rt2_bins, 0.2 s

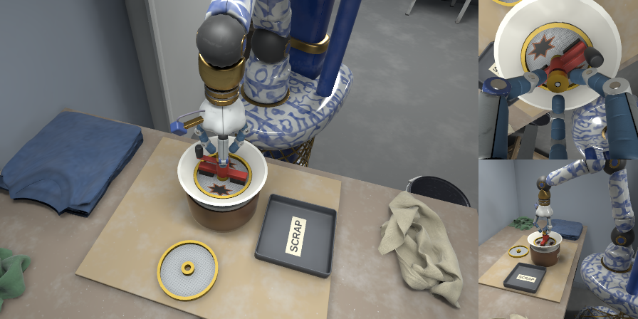R 445 136 1009, 0 0 -100, -76 -65 0, 34, tips 0 -25 147, 22 13 147, -22 13 146. Base. Camera 789 416 1507, -53 -37 -76, -60 80 4

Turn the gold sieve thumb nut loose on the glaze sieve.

0 128 128 128 128 128 109 194 128 128 128 128 128 128 128 128 128 128 128 128
